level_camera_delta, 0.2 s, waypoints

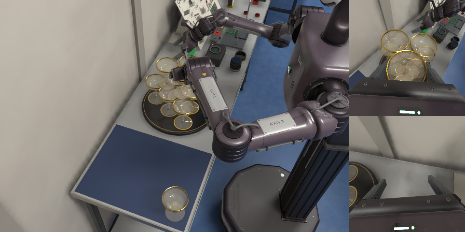R 12 1082 1338, -69 72 3, 4 0 100, 110. L 39 916 990, -16 72 68, 97 -1 23, 88. Camera 1178, 0 76 64, 100 -1 0

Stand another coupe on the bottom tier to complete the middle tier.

R500500500 L498510507500500500490
